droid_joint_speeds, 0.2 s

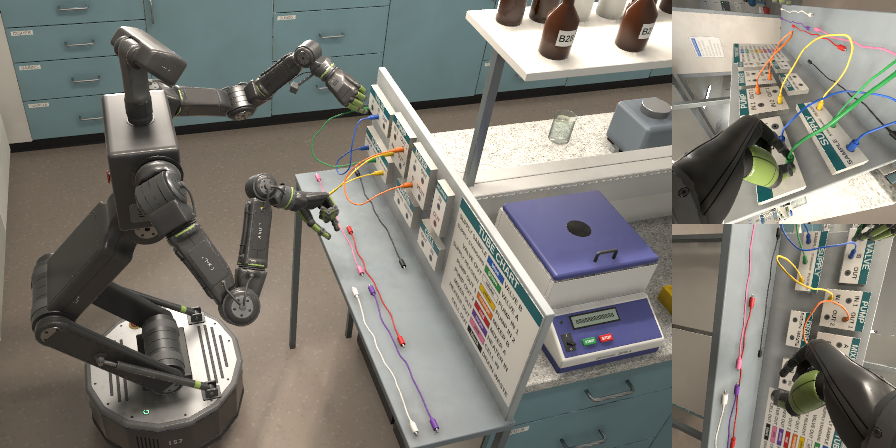R joints 31 39 -24 142 11 -101 -19, 455 -267 145, 49 -63 -60, 79 61 0, 11, tips 15 28 125, 16 65 125, 6 44 74, -10 40 66, -22 39 60. L joints 67 19 -26 85 56 -78 -69, 655 112 257, 77 4 -63, -5 100 0, 2, tips 14 -34 125, 17 -57 126, 6 -45 63, -10 -43 56, -22 -42 51. Torso joints 369. Base. Camera -15 -1573 1373, 26 71 -66, 96 -29 7

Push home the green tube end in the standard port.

[0.01, -0.01, -0.01, 0.00, -0.01, -0.02, 0.00, 0.88, 0.000, 0.000, 0.000, 0.000, 0.000, 0.000, 0.000, 0.000, 0.000, 0.000, 0.000, 0.000, 0.000, 0.000, 0.000, 0.00, 0.00, 0.00, 0.00, 0.01, 0.00, 0.00, 1.00, 0.000, 0.000, 0.000, 0.000, 0.000, 0.000, 0.000, 0.000, 0.000, 0.000, 0.000, 0.000, 0.000, 0.000, 0.000, 0.000, 0.000, 0.000, 0.00]
